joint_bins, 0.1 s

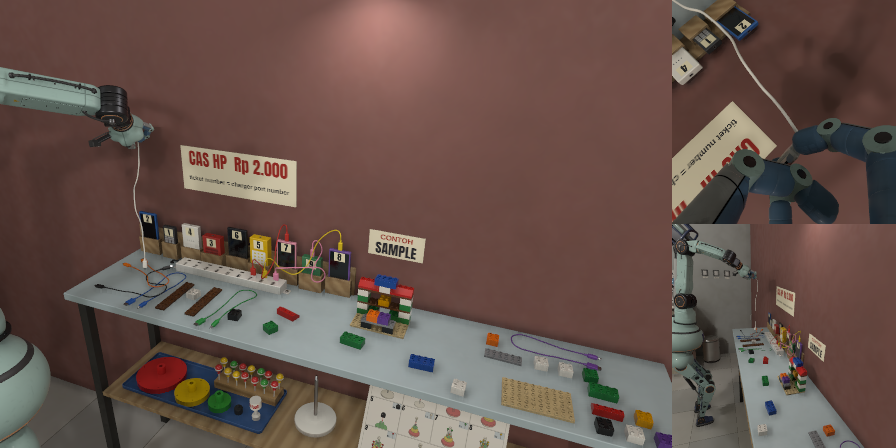R joints 44 -6 105 63 62 -89, 462 -168 469, 77 28 -57, 53 21 82, 24, tips 0 27 98, 15 8 131, -16 5 131. Torso joints 282. Base. Camera -825 -953 829, 91 13 -39, 15 -99 4

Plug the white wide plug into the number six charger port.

128 128 128 128 128 128 16 128 128 128 128 128 128 128 128 128 128 128 128 128
